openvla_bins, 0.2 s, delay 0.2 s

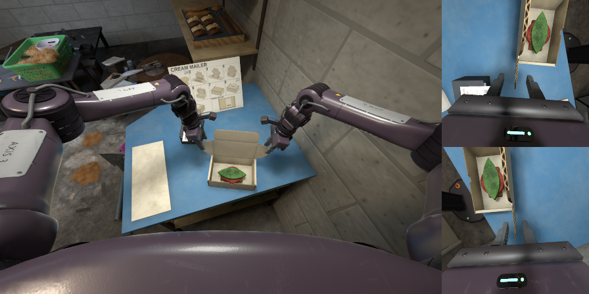R 203 3 706, -24 52 82, 11 -83 55, 29. L -78 -21 723, 24 56 79, -10 83 -55, 48. Base. Head 0 56. Camera 765, 0 -56 -83

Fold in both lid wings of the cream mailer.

128 128 128 128 128 128 0 128 128 128 128 128 128 3 128 128 128 128 128
